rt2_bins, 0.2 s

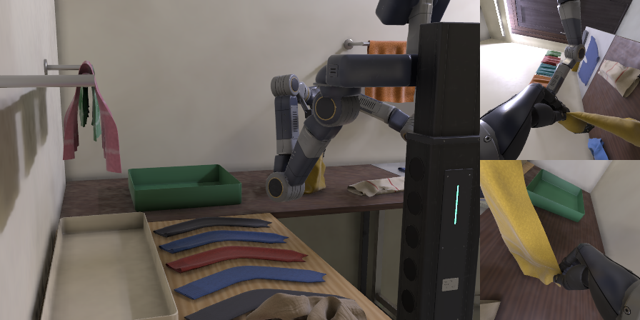R 540 58 117, -21 -7 -97, 25 96 -12, 0, tips 14 40 125, 20 50 126, 4 49 126, -13 47 122, -28 49 109. L 386 134 276, 70 -26 -67, 1 93 -36, 0, tips 14 -44 125, 21 -56 127, 4 -47 126, -13 -47 121, -28 -49 109. Base. Camera -1263 833 468, 95 -25 -19, -25 -97 0

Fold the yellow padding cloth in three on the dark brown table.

0 141 132 141 131 111 133 255 128 128 128 128 128 128 128 128 128 128 128 128 128 128 128 126 128 127 131 128 129 255 128 128 128 128 128 128 128 128 128 128 128 128 128 128 128 128 128 128
